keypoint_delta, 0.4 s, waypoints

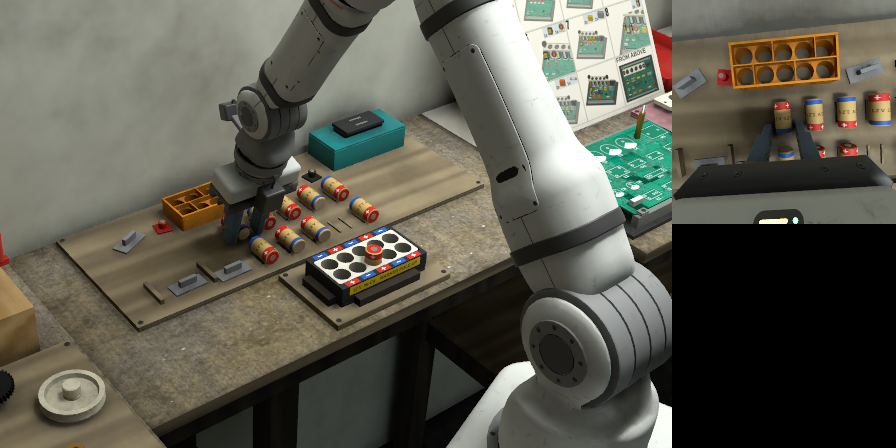R -85 829 1195, -17 96 21, 79 0 62, 32. Camera 848, 3 56 83, 100 -5 0

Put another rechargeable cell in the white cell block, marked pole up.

R500503499517500513484500487
